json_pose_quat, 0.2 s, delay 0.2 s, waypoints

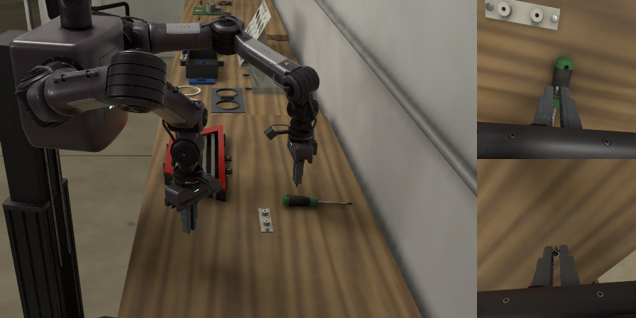R 345 -139 96, 0 0 -100, -52 -85 0, 8. L 591 149 95, 0 0 -100, -25 97 0, 8. Base. Camera 597 -1242 845, -11 89 -45, 99 13 2
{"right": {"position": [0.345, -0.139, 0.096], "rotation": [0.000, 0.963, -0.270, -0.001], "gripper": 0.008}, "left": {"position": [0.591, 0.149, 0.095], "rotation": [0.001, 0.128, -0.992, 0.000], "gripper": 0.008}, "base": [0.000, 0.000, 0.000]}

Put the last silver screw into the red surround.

{"right": {"rotation": [0.000, 0.963, -0.271, -0.001], "gripper": 0.000}, "left": {"position": [0.592, 0.149, 0.096], "rotation": [0.001, 0.124, -0.992, 0.000], "gripper": 0.000}, "base": [-0.002, 0.000, 0.056]}
